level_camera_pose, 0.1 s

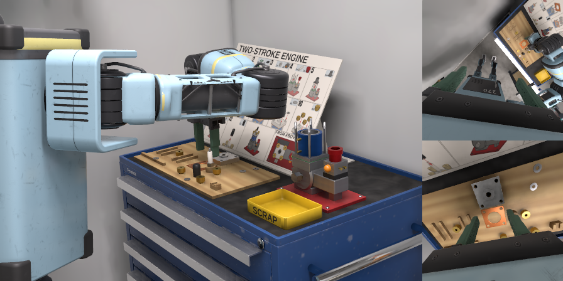R -38 508 1597, 0 100 0, 52 0 -85, 61. L -305 80 1588, 0 100 0, 93 0 -38, 110. Base. Camera 558, -2 29 96, 100 6 0
R490627649500600500552500415061 L424520647500600500593500462110 B500500500

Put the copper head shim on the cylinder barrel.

R490628649
